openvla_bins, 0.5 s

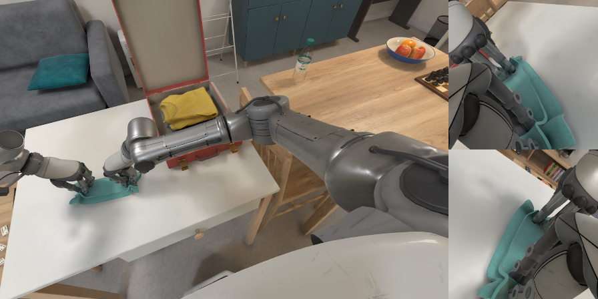R -329 110 737, -1 60 80, -98 15 -13, 5, tips 15 33 135, 25 53 135, 7 55 135, -11 52 131. L -466 129 723, 1 59 81, -98 16 -10, 9, tips 15 -30 134, 26 -55 135, 6 -56 135, -11 -52 132. Base. Head -24 53. Camera 683, 0 -60 -80

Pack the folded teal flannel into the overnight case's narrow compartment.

128 124 123 128 128 128 0 128 128 128 128 128 128 128 128 128 128 128 128 128 124 123 128 128 128 0 128 127 128 128 130 128 128 129 129 128 128 128 128 128 128 128 128
